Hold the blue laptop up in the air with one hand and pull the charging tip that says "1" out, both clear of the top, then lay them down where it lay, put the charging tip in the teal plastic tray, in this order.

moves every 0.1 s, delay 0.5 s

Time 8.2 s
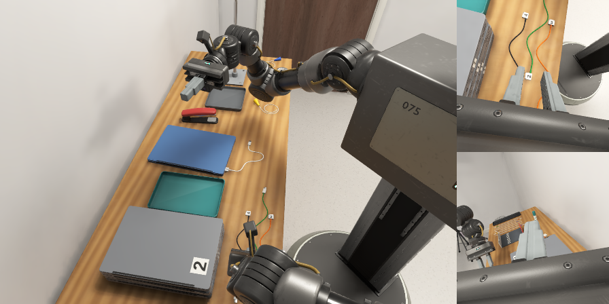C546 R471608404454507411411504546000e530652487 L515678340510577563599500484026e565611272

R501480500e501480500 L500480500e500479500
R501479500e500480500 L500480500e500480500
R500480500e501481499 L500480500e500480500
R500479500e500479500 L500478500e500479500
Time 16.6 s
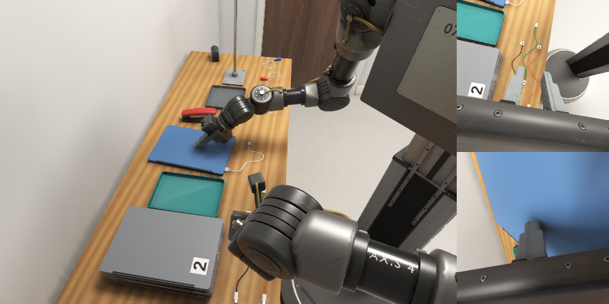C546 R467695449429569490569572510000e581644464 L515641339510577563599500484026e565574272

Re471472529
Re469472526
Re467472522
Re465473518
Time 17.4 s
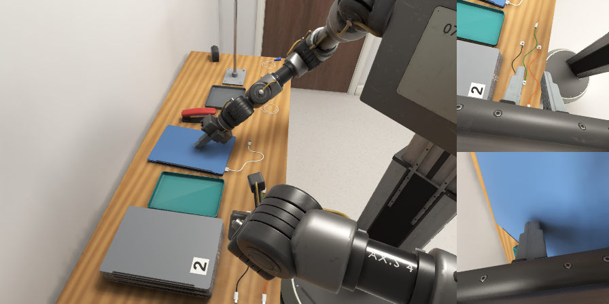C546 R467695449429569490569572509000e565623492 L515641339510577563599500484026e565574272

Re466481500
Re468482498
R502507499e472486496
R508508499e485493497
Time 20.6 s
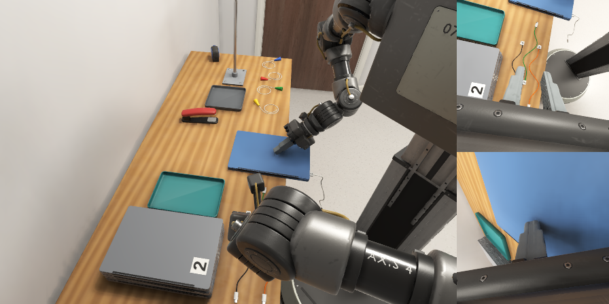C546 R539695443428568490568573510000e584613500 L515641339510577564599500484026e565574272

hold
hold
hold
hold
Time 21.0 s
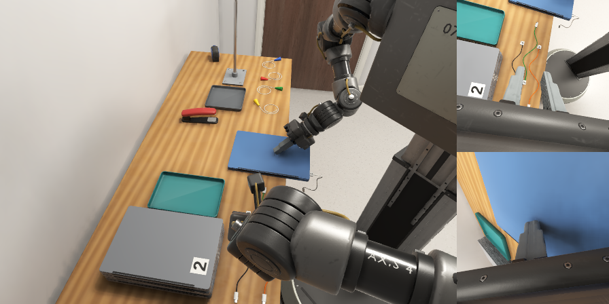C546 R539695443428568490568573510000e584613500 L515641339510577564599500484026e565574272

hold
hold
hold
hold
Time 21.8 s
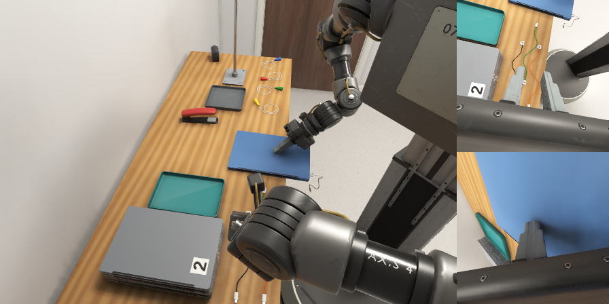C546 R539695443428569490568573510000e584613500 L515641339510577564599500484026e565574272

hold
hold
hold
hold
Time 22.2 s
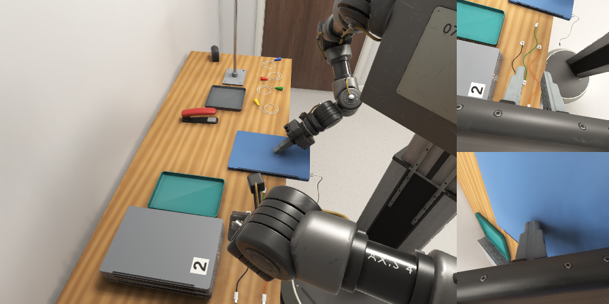C546 R539695443428569490568573510000e584613500 L515641339510577564599500484026e565574272

hold
hold
hold
hold
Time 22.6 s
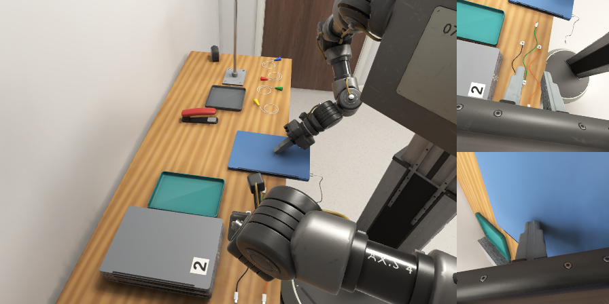C546 R539695443428569490568573510000e584613500 L515641339510577564599500484026e565574272

hold
hold
hold
hold
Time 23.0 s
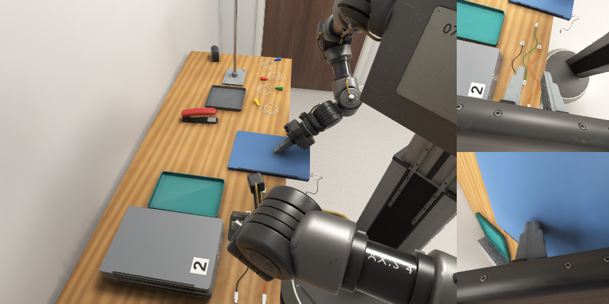C546 R539695443428569490568573510000e584613500 L515641339510577564599500484026e565574272

hold
hold
hold
hold
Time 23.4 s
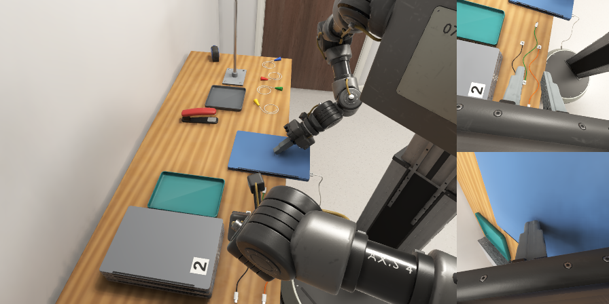C546 R539695443428569490568573510000e584613500 L515641339510577564599500484026e565574272

hold
hold
hold
hold
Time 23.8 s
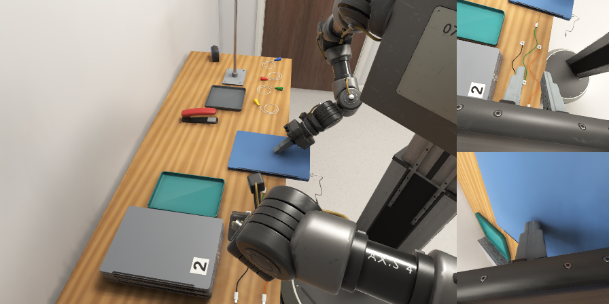C546 R539695443428569490568573510000e584613500 L515641339510577564599500484026e565574272

hold
hold
hold
hold
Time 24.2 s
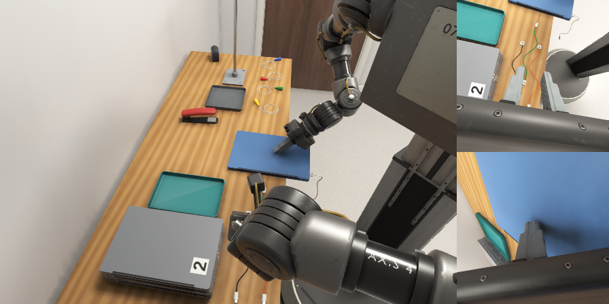C546 R539695443428569490568573510000e584613500 L515641339510577564599500484026e565574272

hold
hold
hold
hold
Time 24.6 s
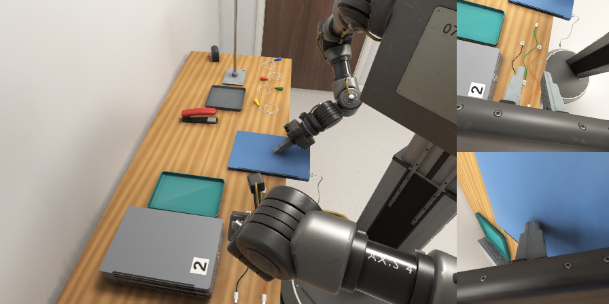C546 R539695443428569490568573510000e584613500 L515641339510577564599500484026e565574272

hold
hold
hold
hold
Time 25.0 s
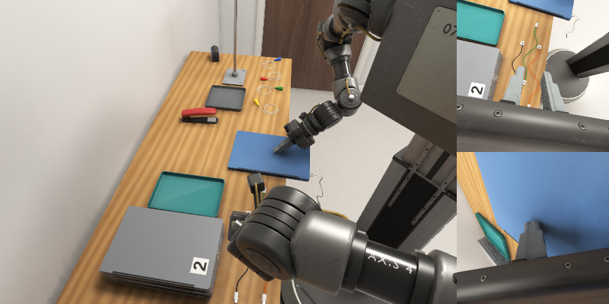C546 R539695443428569490568573510000e584613500 L515641339510577564599500484026e565574272

R503507500
R502500500e494499502
R503489500500500497540
R508473501500500499540
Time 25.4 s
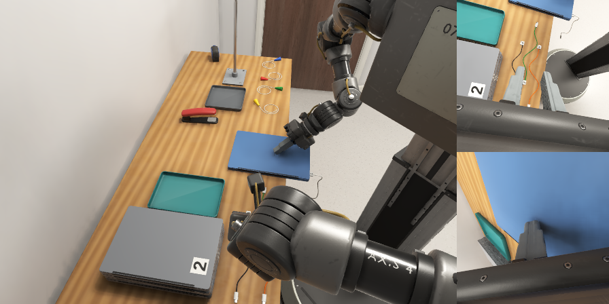C546 R539695443428569490568573510000e584613500 L515641339510577564599500484026e565574272

R517463503500500501540
R532469505499500507540
R544479508498500513540e554482496
R553487510497499517540e564483488
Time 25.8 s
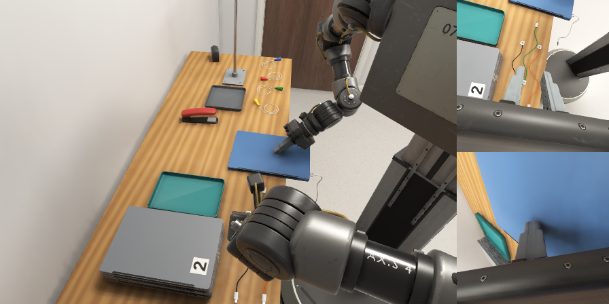C546 R539695443429569490569572510000e584613500 L515641339510577563599500484026e565574272

R554490510497499518535e566484480
R554493510497499519500
R550498509497500519500
R536512506498500517500e546516456
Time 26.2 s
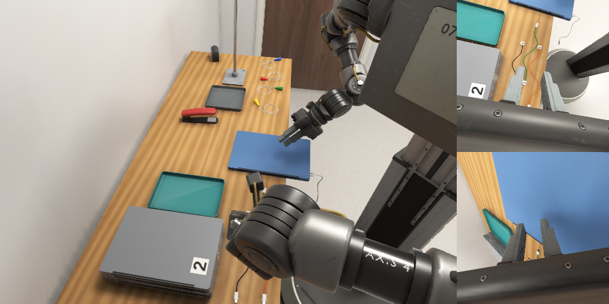C546 R545684445427568490567574510030e589606503 L515641339510577563599500484026e565574272

R521527503498500515500e541527445
R510536501498500514500e533536436
R504538501498500512475e522542430
R497535500499500511500e509544429
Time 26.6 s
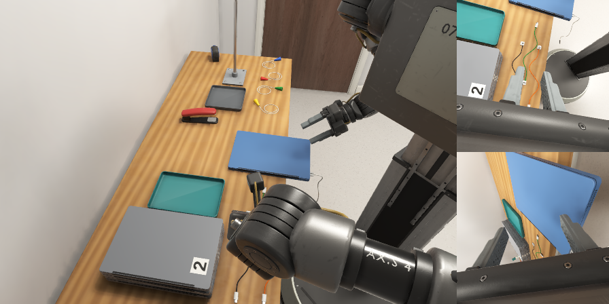C546 R567679449413547486547588507080e615600496 L515641340510577563599500484026e565574272

R490528499499500511500e494544434
R480517497499501510500e486536456
R471506496499501509481e483525480
R467500496499500507500e485515497
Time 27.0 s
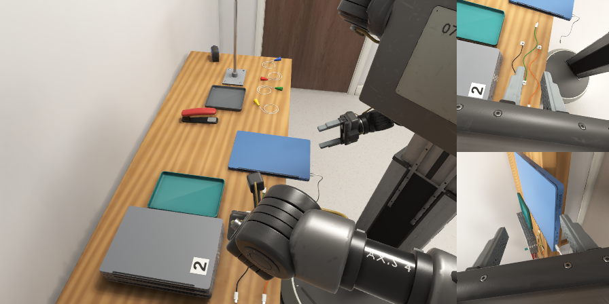C546 R578688451404525484525597504080e632610475 L515641340510577563599500484026e565574272

R469499496499500506500
R475499497
R478500497500500502500e494502509
R481500497
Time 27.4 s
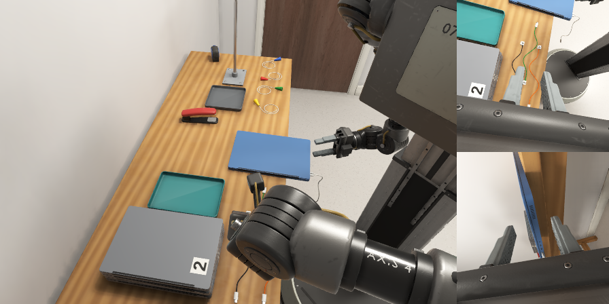C546 R576698450402510484510599502055e632627449 L515641339510577563599500484026e565574272

R483500497
R490500498
hold
hold
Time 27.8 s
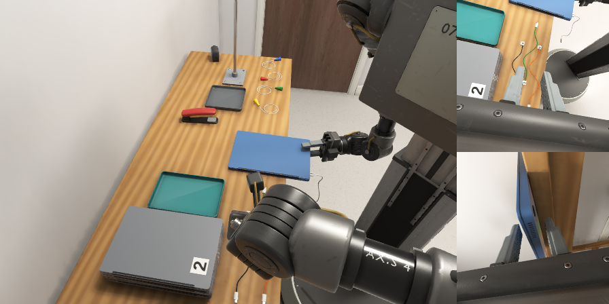C546 R562699448401500484500600500036e627632449 L515641340510577563599500484026e565574272

R501500500500500500464
hold
hold
hold
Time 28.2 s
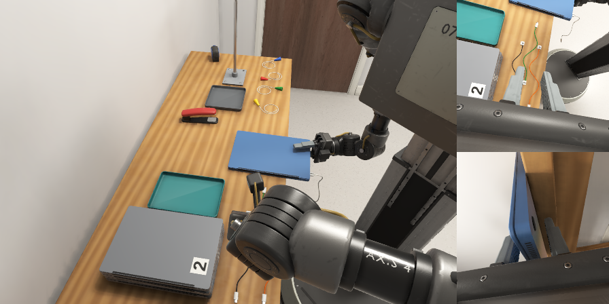C546 R555699447401500484500600500036e625632453 L515641340510577563599500484026e565574272

hold
hold
hold
hold
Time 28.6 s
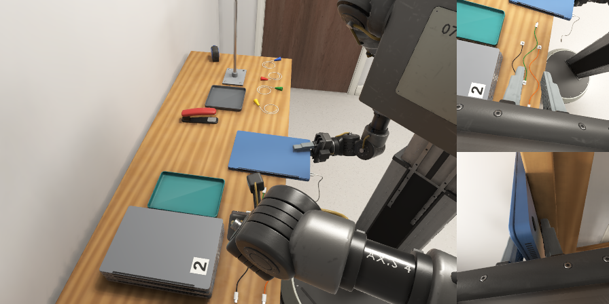C546 R555699447401500484500600500018e625632453 L515641339510577563599500484026e565574272

hold
R500492500 L501492498500495500503
R500484500 L502482496500489500500
R500475501 L503473494499484500500
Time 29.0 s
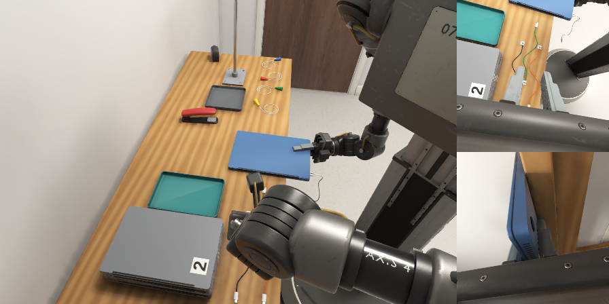C546 R555699447401500484500600500014e624632452 L515641340510577563599500484026e565574272

R500468500 L505470493499482499500
R499459500 L505470492499481499500
R499456499 L504473492500481499500
R498455498 L503479493500480500500
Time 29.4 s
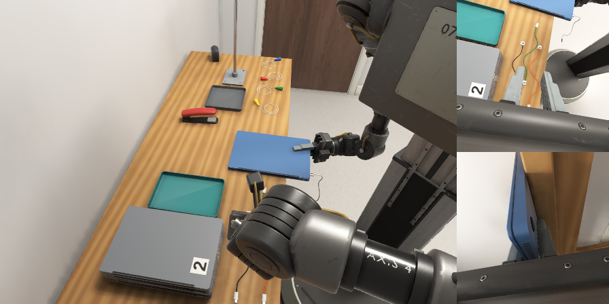C546 R555698447401501484501600500014e625631454 L515640339509577564599500486026e565574271

R497455496 L504484493500480499500
R495453492 L504490492499480499500
R493451487499498504500 L504493491499480499500
R492450484 L504498491499481499500
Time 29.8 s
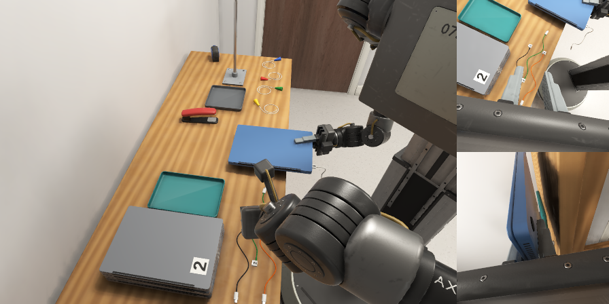C546 R556688447401504485504600500014e628621468 L516628337494578563599499511029e573573260

R491450483499498505500e483487524 L504500491500481500500
R491452482e474495524 L505502491500480500500
R489454480499498504500e472500521 L505502491499480499500
R486459475499497504500e479502513 L505501491499480499500
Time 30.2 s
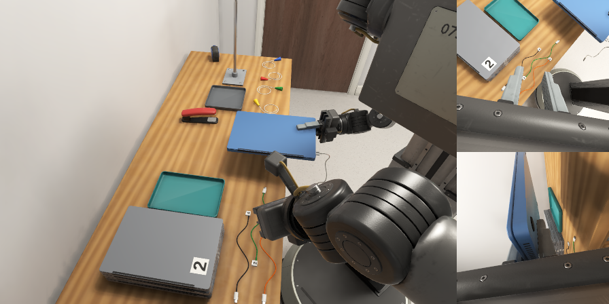C546 R554670446401504485504600501014e629608480 L518621334477578558592498539029e579574253

R482465470 L504501491499481499500
R480473464499497505500 L505501490499481499500
R478480459499497504500 L506501489499480500500e496481500
R477488457498497504500 L506502490499480500500e493473503
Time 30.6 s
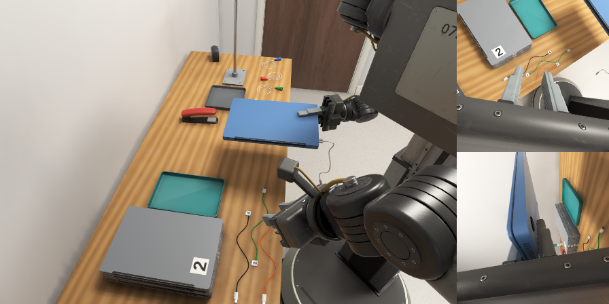C546 R551651439402503483503600501014e622601491 L519621330462579548577498563029e583576249

R476493456498497504500 L505501490499480499500e490466505
R476496457498497505500 L506501492499480499500e486463511
R475497456498497505500 L506501492499480499500e484463516
R476497455499497504500 L507502495499480499500e482460523
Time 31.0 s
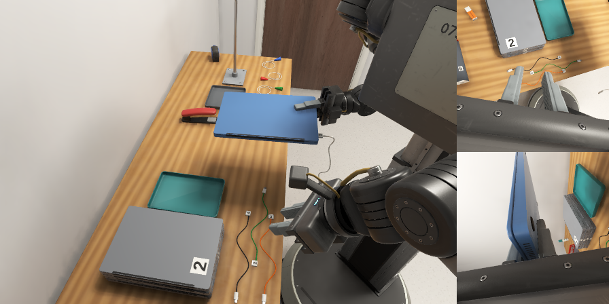C546 R544638427402504480504600501014e615602495 L521621326452580535557498582029e583574249

R476497455499497504500 L507503499499481499500e477457534
R476496455498497504500 L506504513499483499500e470454552
R476497456498497505500 L504505526499486499500e468457565
R476497456498497504500 L502506533499491499500e474464565
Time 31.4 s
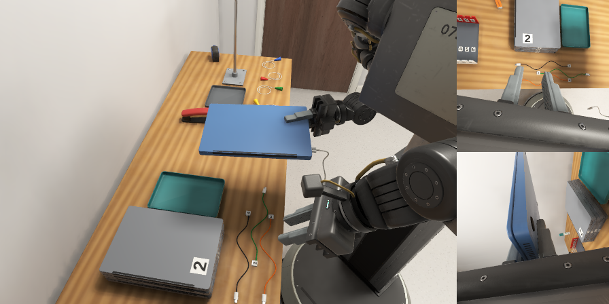C546 R534635410403504475504600501014e612617487 L523622322444581519531499595029e579562251

R476497456498497504500 L500504531e483477551
R476497455498497504500 L501503519e491492527
R477496454499497505500 Le497498508
R479496458499497504500
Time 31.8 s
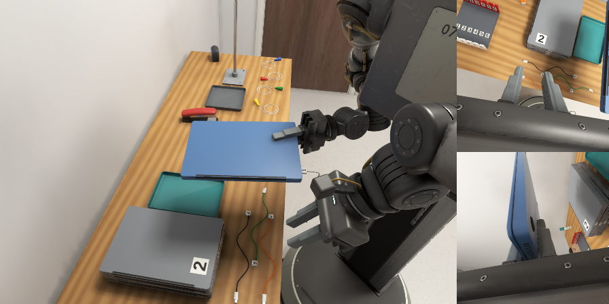C546 R524635392404504471504600502014e606633472 L526623323442581503505500600029e569544265

R482496464
R486496475498499504500
R490496482498499504500
R495496489
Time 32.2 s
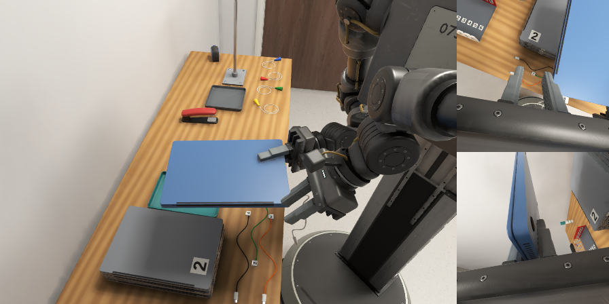C546 R514636375406504467504600501014e598645454 L525625335443582498497501600029e561535285

hold
hold
R501497500498500505500
hold
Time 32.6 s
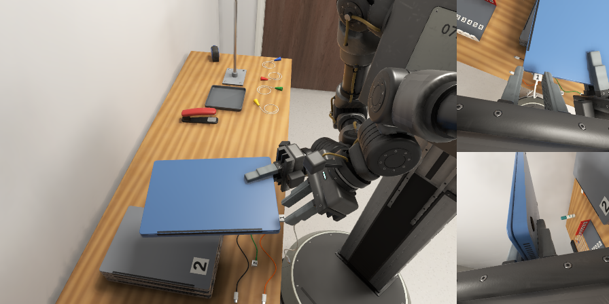C546 R507636360407503464503600502014e591650441 L526626334443582498497500600029e561535286

R500497500498500505500
hold
hold
hold
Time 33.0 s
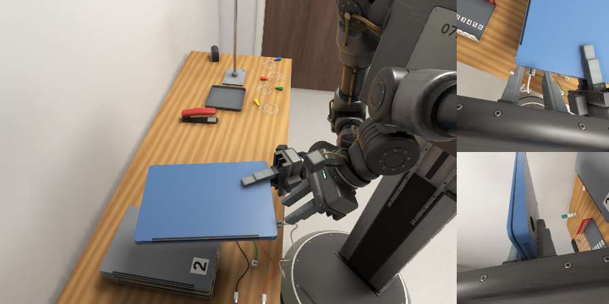C546 R505635357407503464503600501014e590651438 L526626335443582498497500600029e561535286

hold
R501496501498500504500
R502495501 L501499501
hold
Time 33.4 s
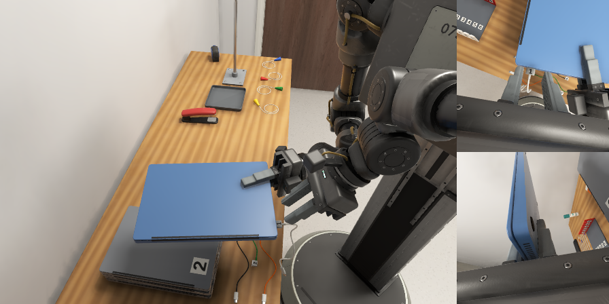C546 R505635357407501464500600500014e589651439 L526626335443582498497500600029e561535286

R501496500
L502499500
hold
hold
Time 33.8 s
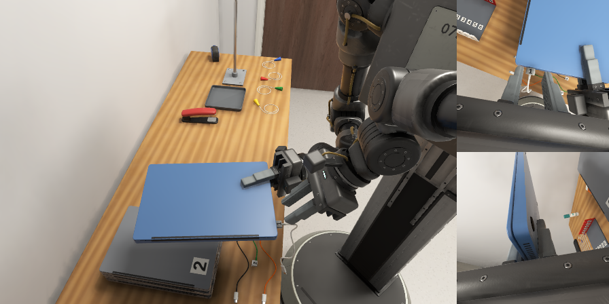C546 R505635357407500464500600500014e589651439 L526626335443582498497500600029e561535285

hold
hold
hold
hold
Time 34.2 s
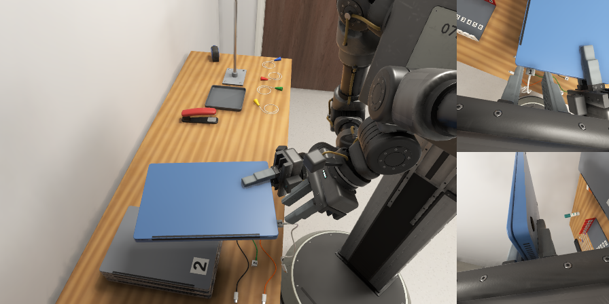C546 R506635358407500463500600500014e590651439 L526625335443582498497500600029e561534286

hold
L501510499500500500497
L500520499
L499523499
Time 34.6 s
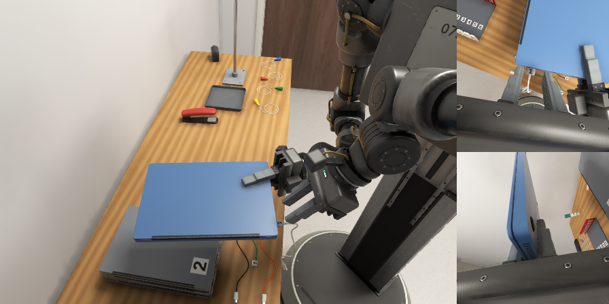C546 R506635358407500464500600500014e590651439 L526625335443582498497500600029e561534286

L498518499
L498513499
L498510500
L499505500
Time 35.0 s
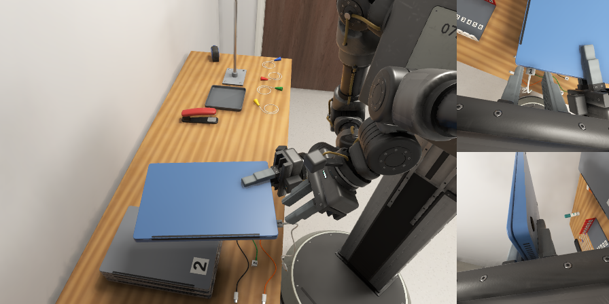C546 R506635358407500464500600500014e590651439 L526627335443582498497501600029e561536286

L500502500
hold
L501499500500500500474
hold
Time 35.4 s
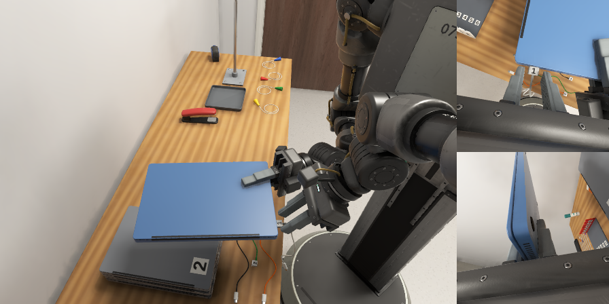C546 R505635357407500464500600500014e590651439 L525635334443582498497500600026e559543285

hold
hold
hold
hold
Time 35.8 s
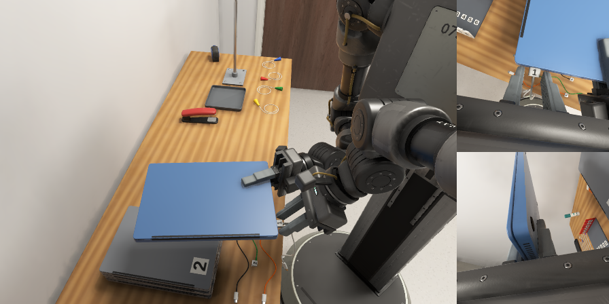C546 R506635358407500464500600500014e590651439 L524636334443582498497501600026e559545285

L508500500
L515500500
L519500500
L518499500
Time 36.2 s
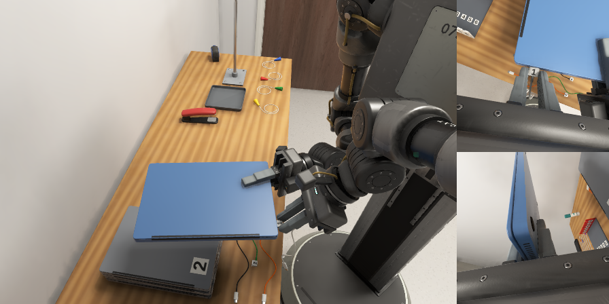C546 R506635357407500464500600500014e590651439 L524636334443582498497500600016e559545285

L512499501
hold
hold
hold
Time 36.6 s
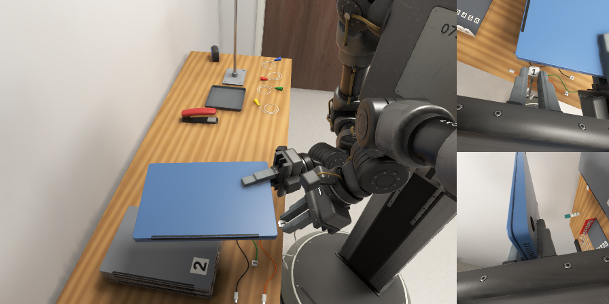C546 R505635357407500464500600500014e590651439 L527636334443582498497500600016e559545285

hold
hold
hold
hold
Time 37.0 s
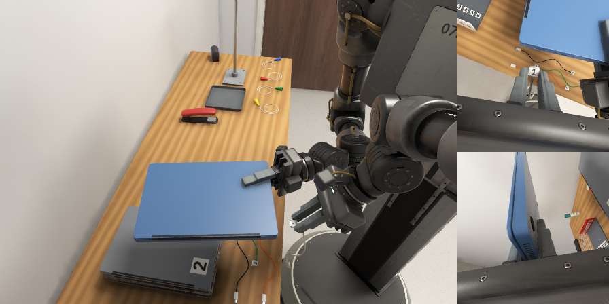C546 R506635358407500464500600500014e589651439 L532636334443582498497500600016e558544288

R503501499499499504500 L506489500500499500500
R505505499499498504500 L510477501500498500500
R507508499499497503500 L510466502500498500500e507458515
R508509499499497503500 L506462503500497500500e512447517
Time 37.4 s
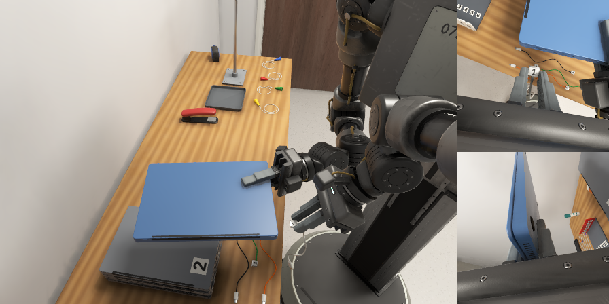C546 R506635358407500464500600500014e590651439 L532636334443582498497501600016e558543288

R508512499499497503500 L497463503500497500500e515451511
R509513498499497503500 L487467503500496500500e513467502
R509514497499496503500 L481471501500496500500
R509515497499496503500 L477476501500496500500
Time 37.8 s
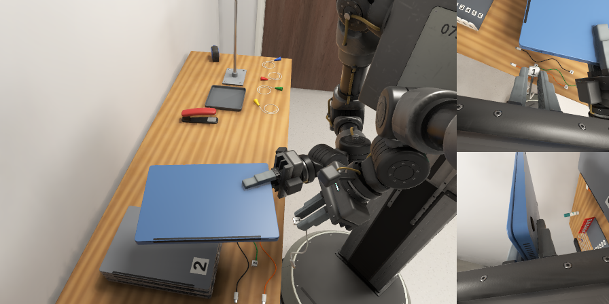C546 R506637357407499462499600500014e589651440 L533632334443582497496500600016e559539289

R509517498499496502500 L472483500500496500500
R510516498498496502500 L467491499500495501500
R510517498499495503500 L464502497500495501500
R510517497499495503500 L462511495500496501500e490524497
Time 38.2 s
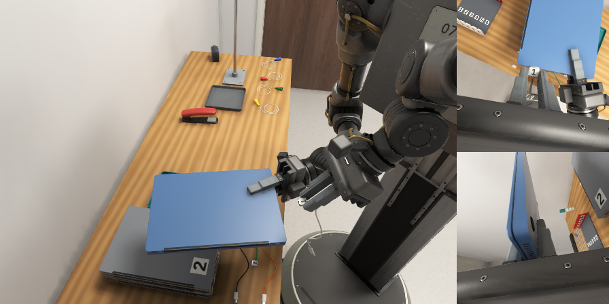C546 R510642357409500458500600500014e589650445 L532617336443582495491500600016e564520294

R509518497499496503500 L460515493500496501500
R509517497498496503500 L460517490500496501500
R510516497498496503500 L460518489500496501500
R510515498499496502500 L462518489500496501500
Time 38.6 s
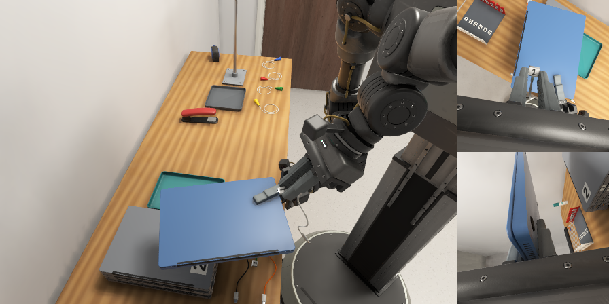C546 R513650356412500453500600500014e588649449 L521610335444582491485500599016e565518292

R509514498499497502500 L465524489500496501500
R508514498498496502500e494500503 L470532488500496501500
R507512497497496503500e494500502 L480541490500497501500
R506511498498497503500e496500501 L489547492500497501500e493546499
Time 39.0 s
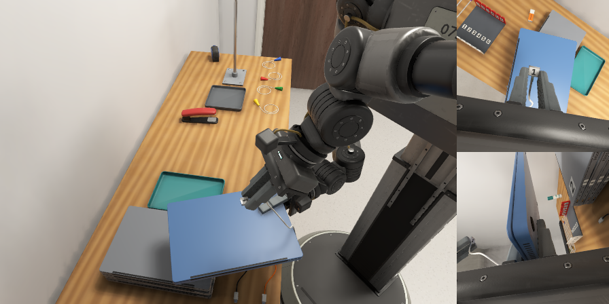C546 R517659354415500447499600500014e587648452 L504616332444582488479500598016e561528292

R506509498498498503500 L498549495500497500500e495551496
R506507499 L504548496500497500500e498552494
R504502499498499503500 L504542498e500543495
L501538500e501536500
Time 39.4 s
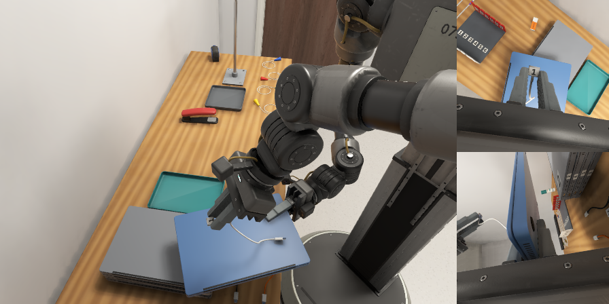C546 R521666354419500442500600500014e587648453 L490626328445582484473500596016e558539294

R500497500 L499536502e503538501
L499533503e504535501
L500527501
L500521500e503520502
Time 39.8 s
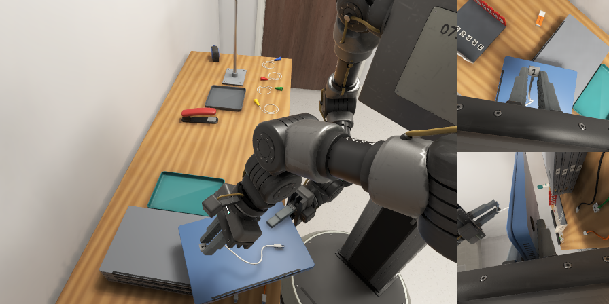C546 R523671353421500439500600500014e586648453 L487645325446582482469500595016e555558293

L501515500e504519499
L501512500e504516498
L501507500
L501503500
